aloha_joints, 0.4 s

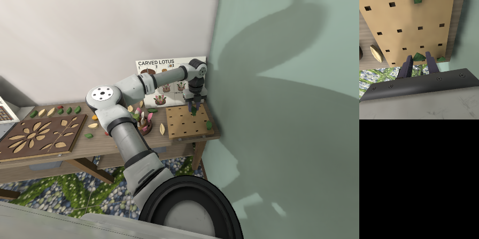R joints -54 101 89 102 76 90 107, 732 13 924, -5 -3 -100, 41 -91 0, 33. Torso joints 601. Base. Camera 247 12 1389, 64 11 -76, 16 -99 0
[-0.937, 1.757, 1.554, 1.779, 1.331, 1.563, 1.873, 0.30, 0.601, 0.000, 0.000, 0.000]

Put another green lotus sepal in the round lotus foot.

[-1.205, 1.826, 1.503, 1.905, 1.213, 1.510, 1.232, 0.29, 0.601, 0.000, 0.000, 0.000]
